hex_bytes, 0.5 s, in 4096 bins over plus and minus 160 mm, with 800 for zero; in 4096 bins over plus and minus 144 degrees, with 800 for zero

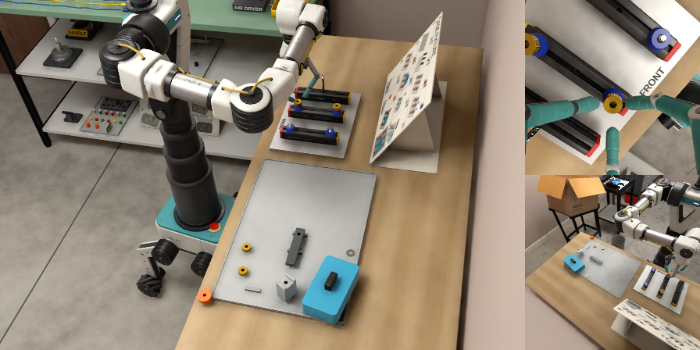R -13 1275 1546, 0 100 0, -99 0 17, 34, tips 0 -23 199, 20 12 199, -20 12 199. Base. Camera 1375, -7 72 69, 100 9 0

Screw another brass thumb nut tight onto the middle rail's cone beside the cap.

80980881B7FD80150ECDE8007C681B85883381C7A683381C800800800
